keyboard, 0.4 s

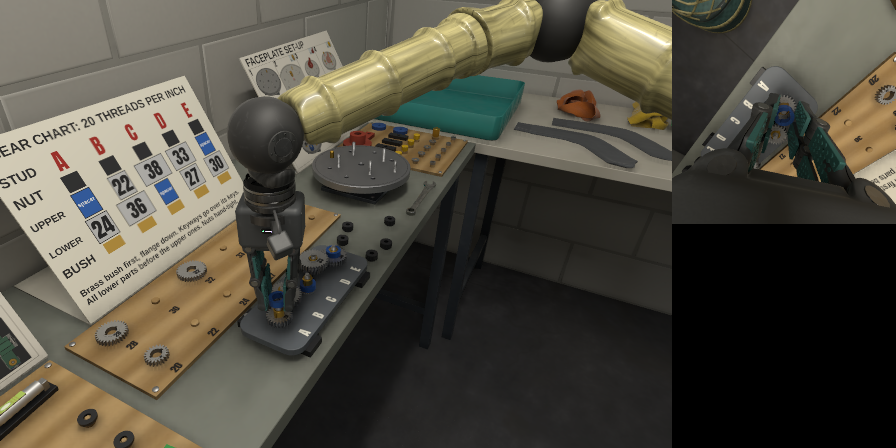R -78 430 506, 0 100 0, -100 0 4, 23. Camera 509, 1 53 85, 100 -1 0

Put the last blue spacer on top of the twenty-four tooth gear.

> f5 s1 x23
